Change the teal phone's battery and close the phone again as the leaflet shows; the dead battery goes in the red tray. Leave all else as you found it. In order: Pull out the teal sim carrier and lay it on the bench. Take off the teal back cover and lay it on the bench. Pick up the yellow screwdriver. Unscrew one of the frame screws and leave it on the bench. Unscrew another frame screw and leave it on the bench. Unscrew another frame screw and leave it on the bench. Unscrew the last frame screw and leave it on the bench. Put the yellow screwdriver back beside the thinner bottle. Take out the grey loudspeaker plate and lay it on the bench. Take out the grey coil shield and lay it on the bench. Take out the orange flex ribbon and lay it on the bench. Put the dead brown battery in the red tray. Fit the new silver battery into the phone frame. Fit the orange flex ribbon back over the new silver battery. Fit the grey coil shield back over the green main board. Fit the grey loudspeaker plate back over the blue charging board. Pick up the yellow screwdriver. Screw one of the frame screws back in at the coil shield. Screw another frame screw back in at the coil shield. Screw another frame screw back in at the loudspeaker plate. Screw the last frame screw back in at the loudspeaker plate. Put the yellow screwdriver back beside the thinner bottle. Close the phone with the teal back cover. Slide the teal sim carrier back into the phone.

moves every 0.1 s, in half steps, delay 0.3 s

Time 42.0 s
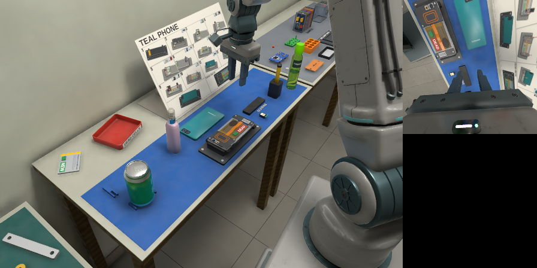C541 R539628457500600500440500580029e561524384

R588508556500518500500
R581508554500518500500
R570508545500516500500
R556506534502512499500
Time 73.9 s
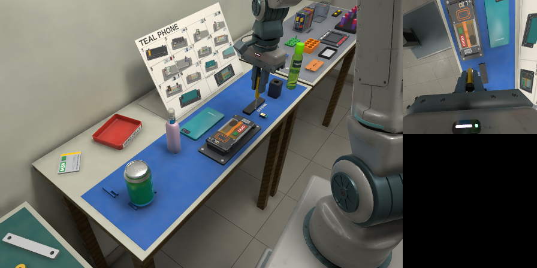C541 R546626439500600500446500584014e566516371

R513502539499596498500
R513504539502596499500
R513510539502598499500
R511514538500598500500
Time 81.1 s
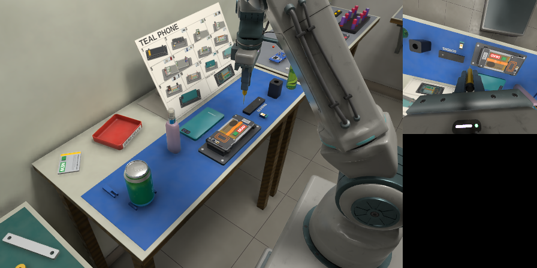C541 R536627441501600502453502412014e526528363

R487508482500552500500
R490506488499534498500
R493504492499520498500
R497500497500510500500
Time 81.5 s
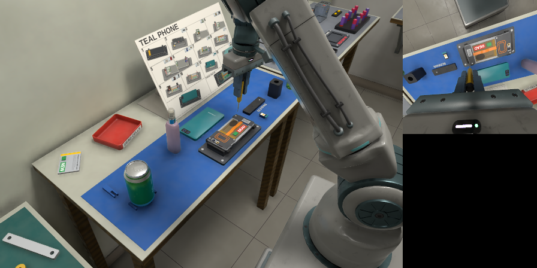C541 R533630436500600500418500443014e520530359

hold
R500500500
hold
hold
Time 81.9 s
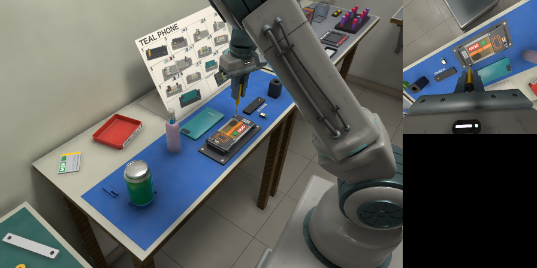C541 R532630435500600500413500451014e519531358

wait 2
R500502500
R500506500
R500508500
R500506500
R500506500
R501506502500492500500
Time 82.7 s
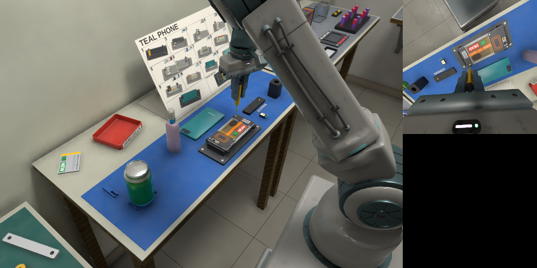C541 R531631435500600500413500451014e518531358

R501506502500450500500
R501506502501406502500
R501506502501380502500
R500506503501372502500e544476515
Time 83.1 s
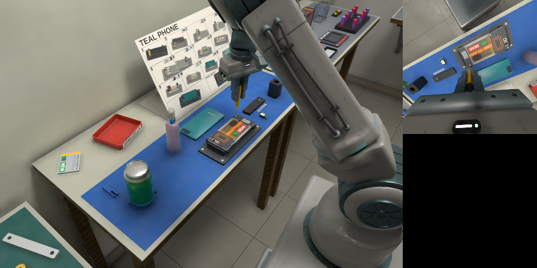C541 R532632435500600500420500441014e520531359

R498506501501370502500
R498506501501372502500
R498506501501372502500
R498506501501372502500
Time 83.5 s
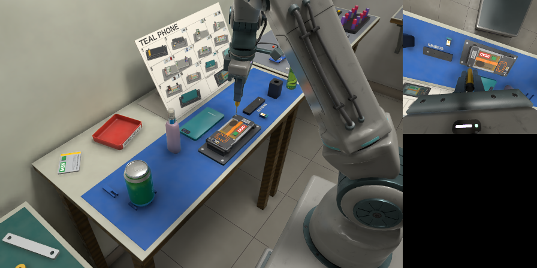C541 R532632436500600500493500400014e529525362

R498506501500372503500
R498506501498372501500
R498506501500372500500
R499506498501372502500
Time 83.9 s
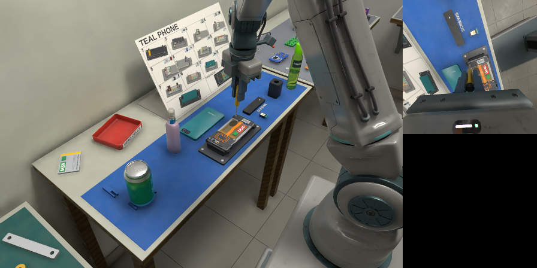C541 R532632436500600500573500432014e538521365

R499506498501370502500
R500506500500370500500
R500506500500372500500
R500506500500372500500
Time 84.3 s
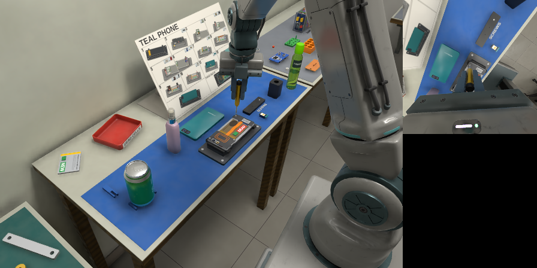C541 R531632436500600500599500515014e545519367

R502506499500372500500
R502506499500372500500
R502506499500372500500
R502506499500372500500
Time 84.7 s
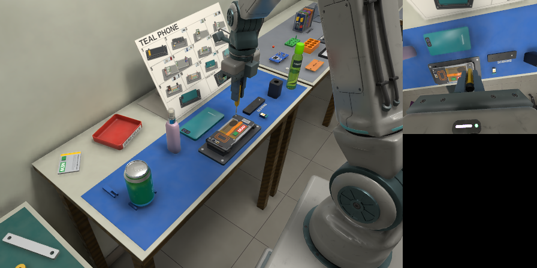C541 R531632436500600500550500587014e551518370

R502506499500372500500
R502506499500372500500
R503506500500372500500
R503506500501370502500
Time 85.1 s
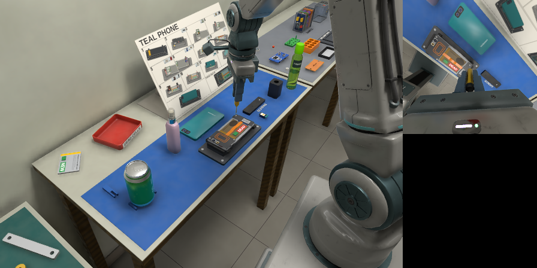C541 R531632435500600500464500593014e556518372

R503506500501370502500
R501506502500380500500e515502508
R501506502502422499500
hold
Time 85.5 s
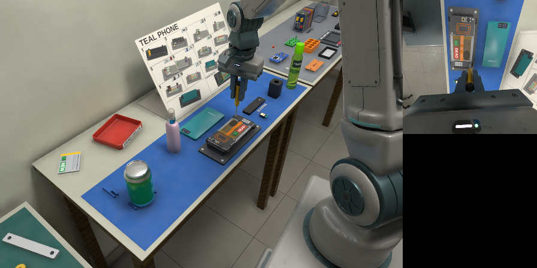C541 R531632435499600500404499529014e562518374

hold
R501506502500498500500
hold
hold
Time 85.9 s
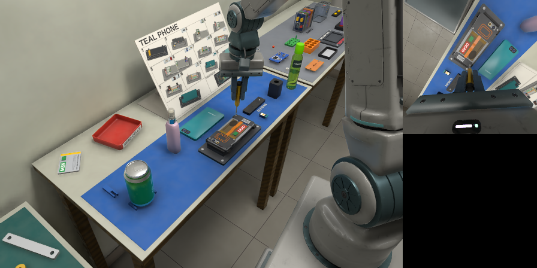C541 R531632435500600500400500495014e562518374

R500500500
R500494500502508499500
R500494500500550500500
R500496500500596500500
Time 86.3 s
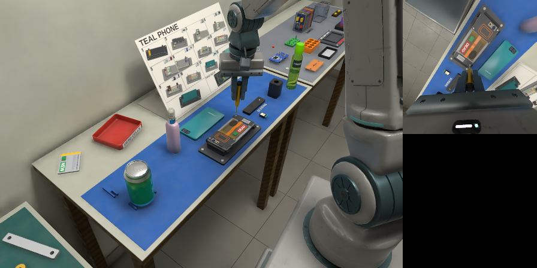C541 R531632435500600500400500495014e563518374

R498500501500622500500
R498500501499626498500
R498500501499626498500
R498500501499626498500
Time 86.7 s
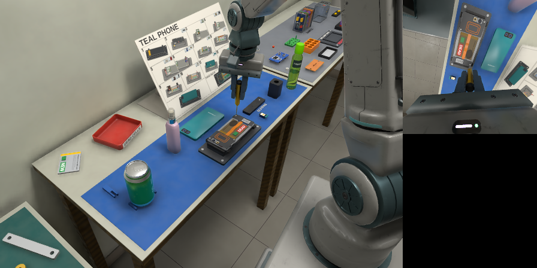C541 R531631435500600500412500548014e560518372

R498500501500626500500
R500500500500626500500
R501500502499626498500
R501500502499626498500
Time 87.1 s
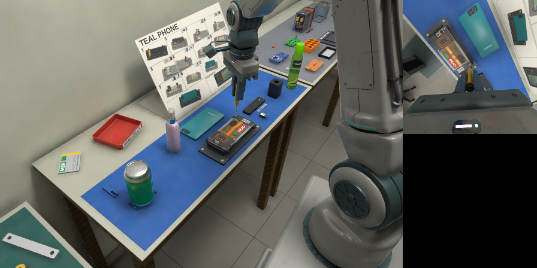C541 R531631436500600500483500598014e555518371

R501500502499626498500e470504489
R500500500500626500500
R500500500500628500500
R503500500499628498500
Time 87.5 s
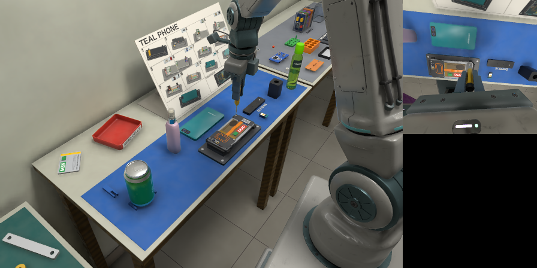C541 R531631436500600500566500575014e550518369

R503500500499626498500
R500500500499626498500
R502500499499626498500
R502500499499626498500e461510486
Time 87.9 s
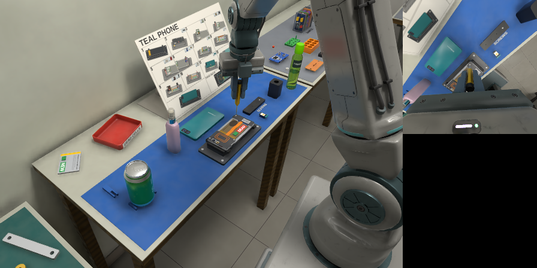C541 R531631436500600500600500495014e545519367

R500500500502626499500
R500500500502626499500
R502500499499626498500
R502500499497628500500
